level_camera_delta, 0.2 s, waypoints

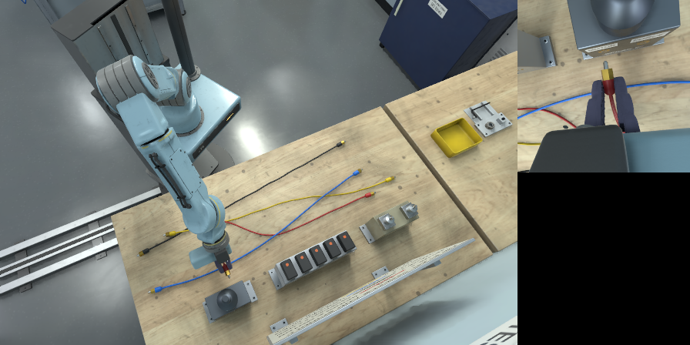R -81 880 124, 24 83 -50, -91 0 -42, 12. Camera 975, 1 91 42, 100 -1 0

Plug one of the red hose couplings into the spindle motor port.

R501508500500500500488
